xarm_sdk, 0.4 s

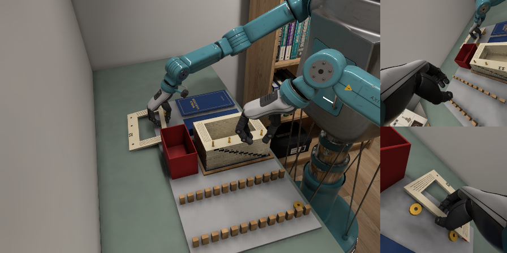R 644 -217 28, -13 2 -99, 99 -8 -13, 13, tips 15 32 124, 23 60 125, 7 60 125. L 482 230 271, -1 0 -100, -90 43 0, 20, tips 15 -29 124, 24 -64 126, 7 -64 125. Base. Camera 756 698 748, -18 -75 -64, -96 28 -5
right.set_servo_cartesian([643.9, -217.5, 28.0, -172.3, -0.2, 85.2])
right.set_gripper_position(118)
right.move_thumb(15.1, 31.9, 123.8)
right.move_index(23.2, 60.3, 125.2)
right.move_middle(7.3, 60.2, 124.8)
left.set_servo_cartesian([482.2, 229.8, 271.3, 179.7, -0.3, -115.2])
left.set_gripper_position(181)
left.move_thumb(14.9, -28.9, 124.4)
left.move_index(24.0, -64.4, 125.6)
left.move_middle(6.8, -64.1, 125.1)
base.move(0.0, 0.0, 0.0)

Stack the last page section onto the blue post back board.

right.set_servo_cartesian([643.8, -217.8, 48.4, -176.0, -0.3, 85.1])
right.set_gripper_position(1)
right.move_thumb(17.8, 54.2, 115.4)
right.move_index(21.6, 49.7, 121.4)
right.move_middle(5.9, 49.9, 120.2)
left.set_servo_cartesian([482.2, 229.7, 271.2, 179.7, -0.3, -115.2])
left.set_gripper_position(182)
left.move_thumb(15.0, -28.7, 124.1)
left.move_index(23.9, -65.0, 125.6)
left.move_middle(6.8, -64.7, 125.0)
